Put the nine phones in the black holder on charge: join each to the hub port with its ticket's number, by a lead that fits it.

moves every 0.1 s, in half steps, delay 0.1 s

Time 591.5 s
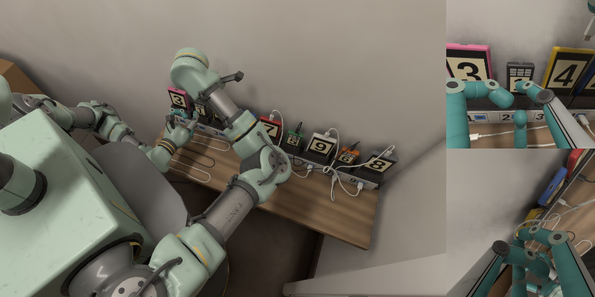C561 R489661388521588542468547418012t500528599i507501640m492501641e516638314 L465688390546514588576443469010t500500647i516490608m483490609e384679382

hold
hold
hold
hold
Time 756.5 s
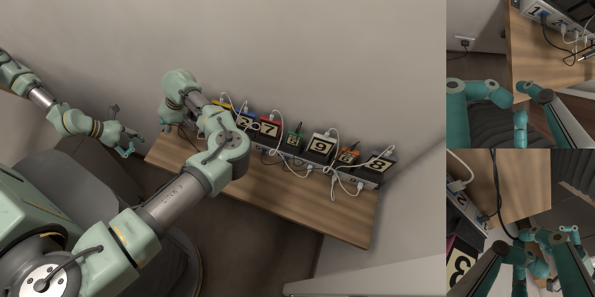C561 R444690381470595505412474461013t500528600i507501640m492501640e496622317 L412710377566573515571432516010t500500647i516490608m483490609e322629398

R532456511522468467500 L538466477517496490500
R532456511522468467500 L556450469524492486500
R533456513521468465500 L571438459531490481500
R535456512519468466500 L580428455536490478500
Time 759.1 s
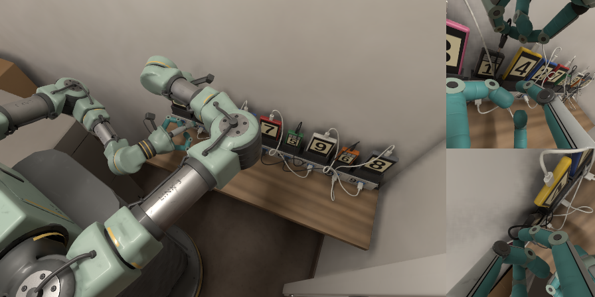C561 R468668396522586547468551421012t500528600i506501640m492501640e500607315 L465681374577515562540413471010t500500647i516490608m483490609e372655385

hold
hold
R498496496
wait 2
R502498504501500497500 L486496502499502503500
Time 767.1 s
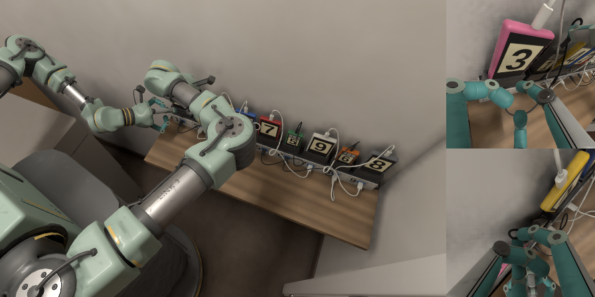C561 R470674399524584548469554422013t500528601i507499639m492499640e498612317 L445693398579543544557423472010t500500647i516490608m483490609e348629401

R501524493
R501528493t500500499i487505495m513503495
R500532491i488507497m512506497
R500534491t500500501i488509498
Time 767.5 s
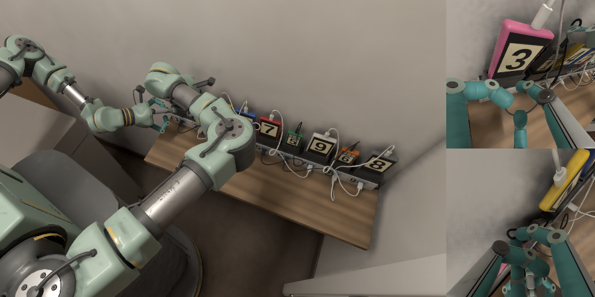C561 R470675399525584549469555422014t500528600i507496638m492496639e499613316 L444693397579543544557423472010t500500647i516490608m483490609e348629401

R500538491i488508498m512507498
R500542491
R500540491t500499498
R500540491
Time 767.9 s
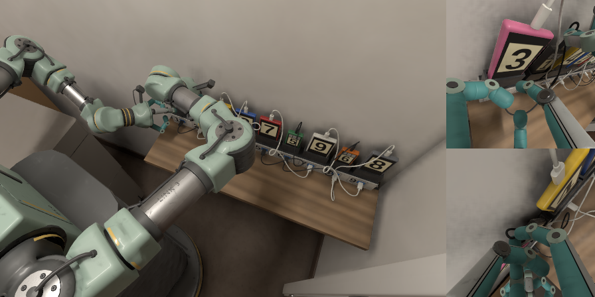C561 R469677399525583549469555422016t500528601i508493637m493493638e499614316 L444693397579543544557423472010t500500647i516490608m483490609e348629401

R503538492
R504532494
R505526496
R503516496
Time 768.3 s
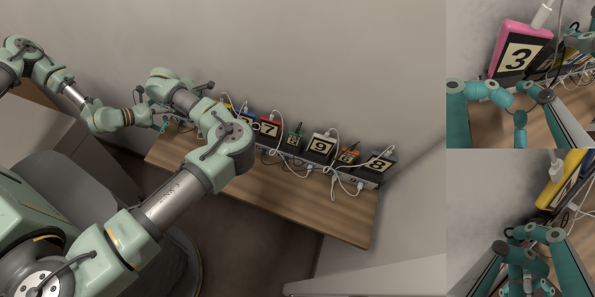C561 R469677399525583550470555422017t500527599i508492636m493492637e499615316 L444693397579543544557423472010t500500647i516490608m483490609e348629401

R504506498
R504498500
R504492500
R504492500
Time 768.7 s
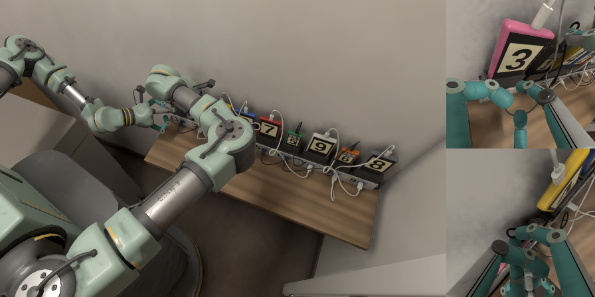C561 R470675399524584549469554422013t500527600i507497639m493496640e499613316 L445693398579543544557423472010t500500647i516490608m483490609e348629401

R504492498t500500499
Rm511504497
Ri488504496
Ri488504496
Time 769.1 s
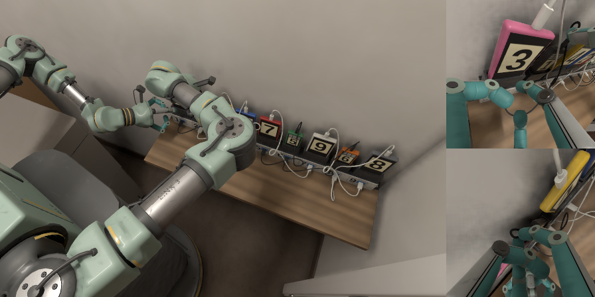C561 R470674399524584548469554421012t500527599i507501641m493501642e499612316 L445693398579543544557423472010t500500647i516490608m483490609e348629401

Rm511503497
Rt500500501i488504496
hold
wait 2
R502508495
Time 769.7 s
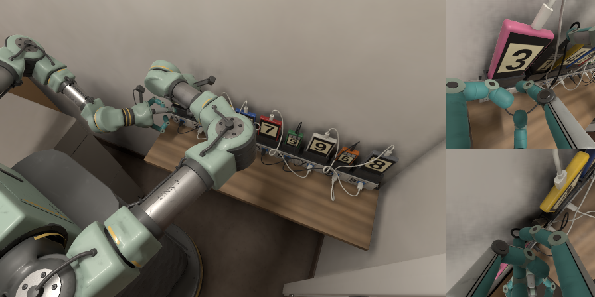C561 R470674399524584548469554421012t500527600i507502642m493502642e499612316 L445693398579543544557423472010t500500647i516490608m483490609e348629401

R502512495
R501518493
R501524493
R501528493
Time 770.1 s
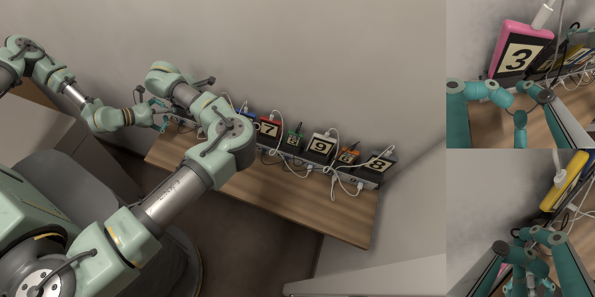C561 R470674399524584548469554422012t500527599i507501641m493500642e499612316 L444693397579543544557423472010t500500647i516490608m483490609e348629401

R501532493i488505496m510504497
R501536493i489508498m509506499
R500538491t500500501i489508498m509507499
R500542491
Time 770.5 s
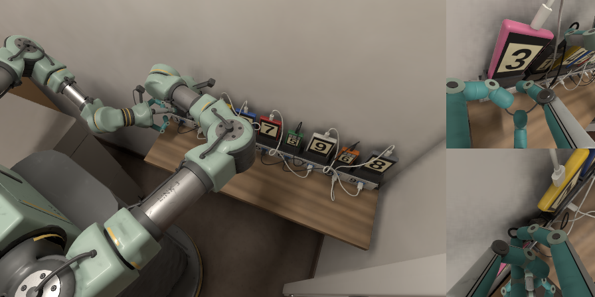C561 R470676399525583549469555422013t500527600i508497640m493496640e499614316 L444693397579543544557423472010t500500647i516490608m483490609e348629401

R501546493t500501502i491508500m507507500
R501550493t500501501
R501552493
R502550495
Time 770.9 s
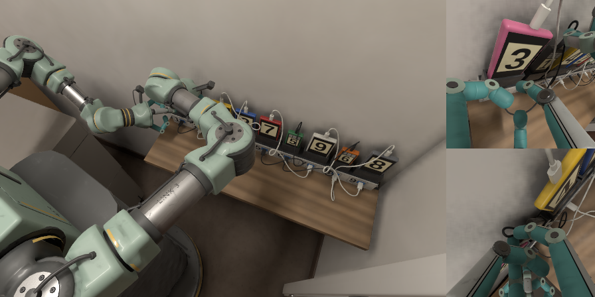C561 R469677398525583550470556423019t500528601i508491637m493490637e499615316 L444693397579542544557423472010t500500647i516490608m483490609e348629401

hold
R502542499
R503532501
R504522503
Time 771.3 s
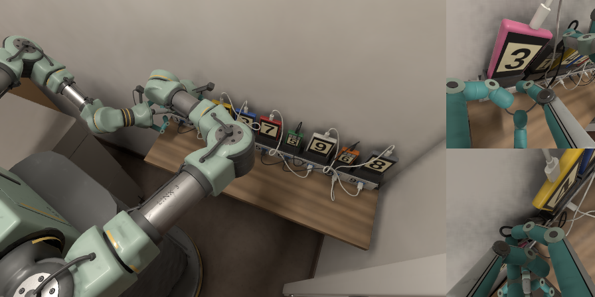C561 R469678398525583550470556423020t500528601i508490636m492489636e499615316 L444693397579543544557423472010t500500647i516490608m483490609e348629401

R504514503
R504504505
R504498503
R504494503
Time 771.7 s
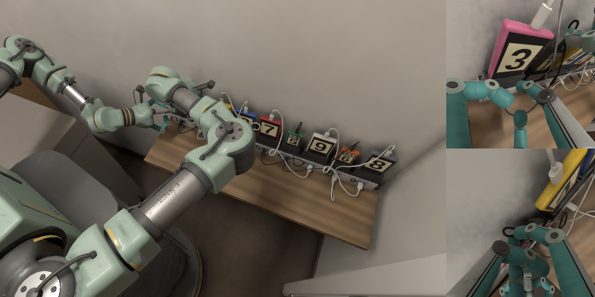C561 R470676399525584549469555422015t500528601i507495639m492495640e499614316 L445693398579543544557423472010t500500647i516490608m483490609e348629401

R503494501
R502496499t500499497
R502498499t500499498i491505498m508503498
Ri492503498m508503498
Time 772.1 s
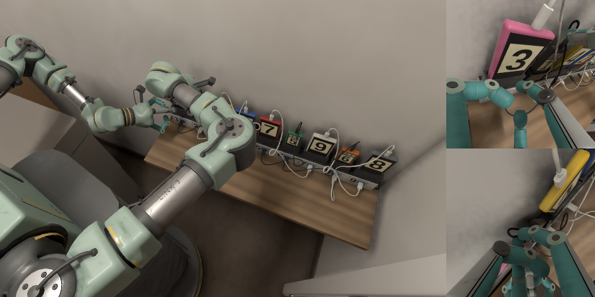C561 R470675399524584548469554421012t500528599i506501642m492500642e499612317 L445693398579543544557423472010t500500647i516490608m483490609e348629401

Ri492503498m507503498
Ri493503498
Rt500500501i493504498m507504498
hold
Rt500501502i506503500m494503500
hold
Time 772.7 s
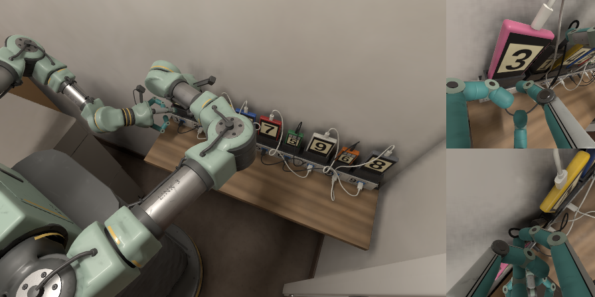C561 R470674400524584548469554421013t500528601i507502642m492501642e499612317 L445693398579543544557423472010t500500647i516490608m483490609e348629401

Rt500500498i506502499m494502499
Ri506503499m494503499
Ri509506503m491507503
Ri506506504m495506504
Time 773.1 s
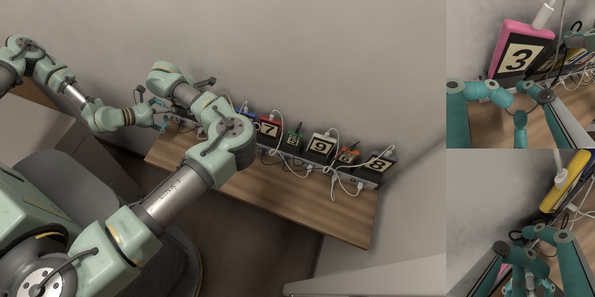C561 R470675400524585548469553421024t500528599i515506641m484505642e498612317 L445693398579543544557423472010t500500647i516490608m483490609e348629401

Ri502504503m499504503
Rt500500501i501502502m500502502
Rt500500502i500501502m501501502
hold
Rt500500502
Rt500501502
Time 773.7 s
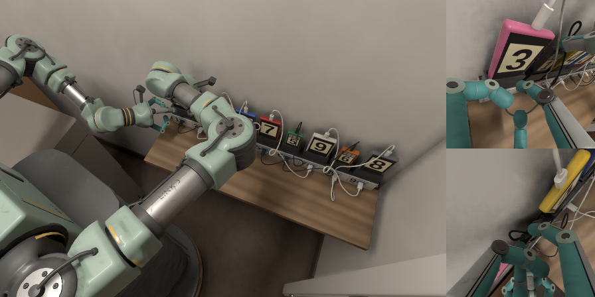C561 R470675399524585548469553421031t500529602i518511646m482510647e498612317 L445693398579543544557423472010t500500647i516490608m483490609e348629401

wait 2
R499496494 L490482474
R497494488502500499500 L483470455
R493490481507500497500 L484470457
R490488474514500493500 L489480472
R486484467522500491500
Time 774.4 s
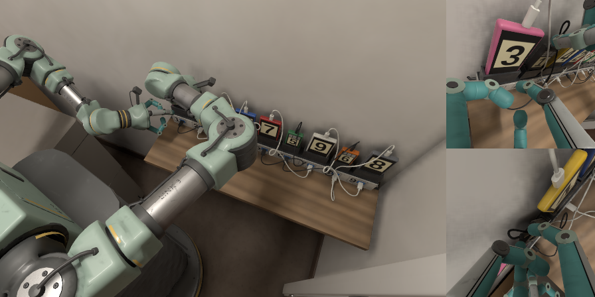C561 R470674398525583549470555422031t500529602i518511646m482510647e500612315 L442690393579543544557423473010t500500647i516490608m483490609e346629401

R484482461530500488500
R480474454530500488500
R478470450526500490500 L501498497
R479470452519500493500
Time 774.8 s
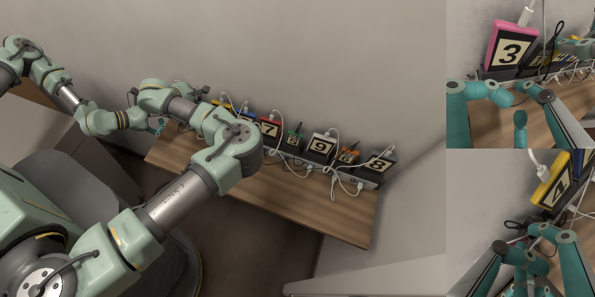C561 R467671392530573561473568431031t500529602i518511646m482510647e503613312 L442689392579543544557423472010t500500647i516490608m483490609e346629401

R484474461
R490482474
R495490485
hold
